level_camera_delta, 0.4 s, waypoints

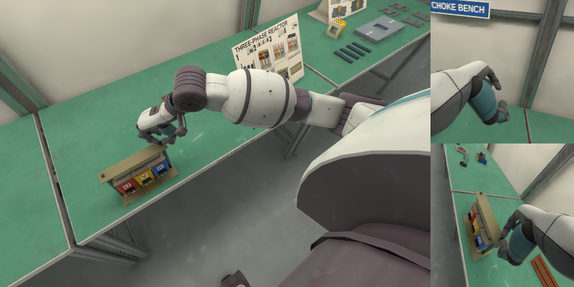R -175 564 379, 0 100 0, -98 0 18, 0, tips 23 44 135, 27 71 137, 9 56 86. L -790 356 212, 12 67 73, 84 32 -43, 18, tips 24 -31 134, 25 -86 135, 8 -54 93. Base. Camera 1500, 0 83 55, 100 0 0

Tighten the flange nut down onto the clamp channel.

R500500500500500500506t502495499i499505499m500500500 L500500500500500500501t500501500i500500500m500500500 B500500500
